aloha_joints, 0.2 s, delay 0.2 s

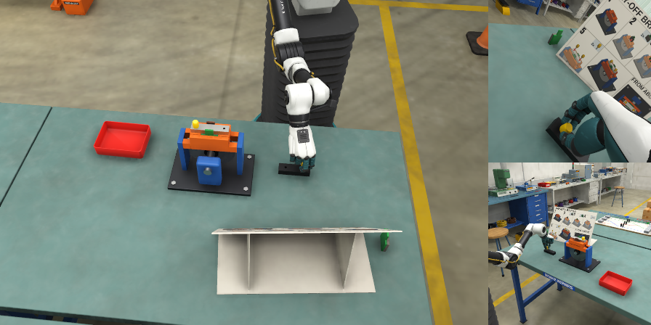R joints 48 -3 68 -3 -76 1, 677 -204 903, 0 0 -100, 100 0 0, 9, tips 16 34 124, 24 59 125, 5 58 125, -10 43 56, -22 42 51. Torso joints 329. Base. Camera 1426 -527 1946, -60 11 -79, 17 99 0
[0.838, -0.055, 1.186, -0.057, -1.326, 0.021, 0.10, 0.016, 0.034, 0.124, 0.024, 0.059, 0.125, 0.005, 0.058, 0.125, -0.010, 0.043, 0.056, -0.022, 0.042, 0.051, 0.329, 0.000, 0.000, 0.000]

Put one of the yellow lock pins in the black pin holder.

[0.860, -0.055, 1.207, -0.056, -1.370, 0.019, 0.33, 0.016, 0.022, 0.124, 0.025, 0.071, 0.125, 0.005, 0.071, 0.125, -0.010, 0.043, 0.059, -0.021, 0.040, 0.053, 0.329, 0.000, 0.000, 0.000]
